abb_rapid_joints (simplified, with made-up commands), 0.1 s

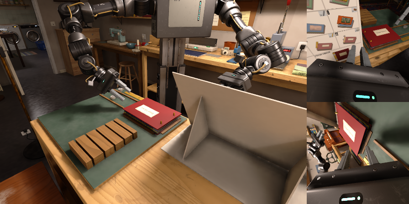R joints 57 77 -92 98 -18 28 -47, 469 -392 81, 36 73 -58, -16 -57 -81, 45. L joints 56 5 -41 53 -59 -3 -161, 665 -68 135, 20 -86 -48, -98 -14 -15, 15. Torso joints 829. Base. Camera 1156 -391 413, -86 17 -48, 19 98 0
T_ROB_R: MoveAbsJ [57.1,77.3,-92.0,98.0,-17.6,27.7,-46.7], v10, fine, tool0;
T_ROB_R: g_MoveTo 44.7;
T_ROB_L: MoveAbsJ [55.9,5.2,-41.2,53.2,-59.4,-3.4,-161.4], v10, fine, tool0;
T_ROB_L: g_MoveTo 14.8;
Set_torso [829.4];
Set_base [0.0,0.0,0.0];

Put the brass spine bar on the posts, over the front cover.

T_ROB_R: MoveAbsJ [58.9,79.3,-92.7,103.5,-21.8,21.8,-55.3], v300, fine, tool0;
T_ROB_R: g_MoveTo 39.7;
